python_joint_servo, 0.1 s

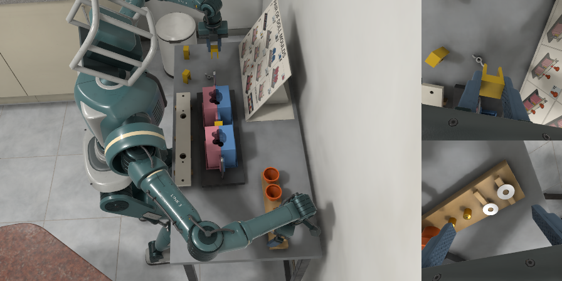R joints 75 69 -86 82 -81 91 -136, 413 -430 63, -26 17 -95, -53 -85 -1, 110. L joints 88 69 -85 114 -90 93 -58, 405 316 156, 0 0 -100, 97 -22 0, 28. Torso joints 358. Base. Camera 149 -899 1378, 9 54 -84, 97 -24 -5
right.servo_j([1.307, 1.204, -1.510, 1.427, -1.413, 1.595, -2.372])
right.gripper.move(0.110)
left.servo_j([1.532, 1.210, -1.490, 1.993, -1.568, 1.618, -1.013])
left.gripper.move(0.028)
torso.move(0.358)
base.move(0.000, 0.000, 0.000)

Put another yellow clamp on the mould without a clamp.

right.servo_j([1.307, 1.204, -1.510, 1.426, -1.413, 1.594, -2.373])
left.servo_j([1.602, 1.107, -1.445, 2.066, -1.490, 1.700, -0.819])
left.gripper.move(0.001)
